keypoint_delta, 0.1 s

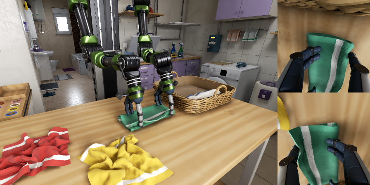R -30 338 592, -12 98 18, -55 -22 81, 73, tips 0 -75 146, 12 15 147, -12 16 147. L 124 339 695, -13 97 18, 57 22 -79, 73, tips 0 75 145, 12 -14 146, -12 -16 146. Base. Camera 1263, 0 36 93, 100 0 0

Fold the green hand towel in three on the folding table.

R501499499503502494498501502t500500500i500501500m500500501 L500499499503501496498500503t500500500i500499500m500500501 B500500500
